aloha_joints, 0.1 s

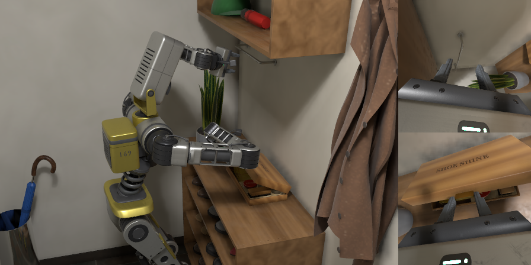R joints 83 21 -94 117 -136 92 104, 445 -24 136, 60 -1 -80, -11 -99 -7, 44. L joints 151 0 -99 86 77 -108 -3, 430 14 575, 85 46 -26, -30 1 -96, 56. Torso joints 403. Base. Camera -353 -1560 1054, 34 85 -41, 93 -37 -1
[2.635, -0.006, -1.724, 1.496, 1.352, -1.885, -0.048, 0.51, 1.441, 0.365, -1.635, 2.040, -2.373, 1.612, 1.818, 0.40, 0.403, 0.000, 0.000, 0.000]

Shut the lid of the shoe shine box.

[2.634, -0.006, -1.725, 1.495, 1.351, -1.884, -0.049, 0.51, 1.373, 0.347, -1.692, 2.040, -2.457, 1.609, 1.880, 0.30, 0.403, 0.000, 0.000, 0.000]
